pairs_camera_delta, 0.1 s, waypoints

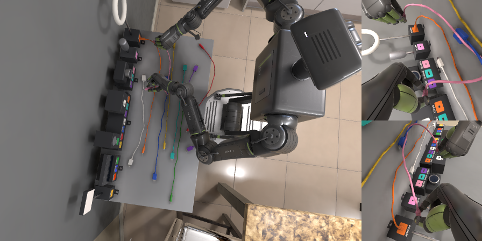R -121 -402 1094, -76 -21 62, -36 92 -13, 0, tips 14 35 125, 16 57 126, 6 44 67, -10 41 60, -21 41 54. L -157 -165 1062, -77 33 54, 31 94 -14, 1, tips 14 -35 124, 16 -57 126, 7 -44 67, -10 -42 60, -21 -40 54. Base. Camera 1131, 1 -14 -99

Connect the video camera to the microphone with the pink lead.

R: position x=-5 y=-28 z=+14 rotation rx=+0.1 ry=-1.4 rz=-9.9 grip=-1 thumb thumb_x=+2 thumb_y=+9 thumb_z=-2 index index_x=+1 index_y=-8 index_z=-2 middle middle_x=+0 middle_y=+0 middle_z=-1 ring ring_x=+0 ring_y=+0 ring_z=-1 little little_x=+0 little_y=+0 little_z=+0 | L: position x=+0 y=-58 z=+18 rotation rx=+0.0 ry=+1.6 rz=+10.6 grip=+1 thumb thumb_x=+1 thumb_y=-8 thumb_z=-2 index index_x=+1 index_y=+8 index_z=-2 middle middle_x=+0 middle_y=+0 middle_z=-1 ring ring_x=+0 ring_y=+0 ring_z=+0 little little_x=+0 little_y=+0 little_z=-1 | base forward=+0 left=+0 turn_left=+0.1
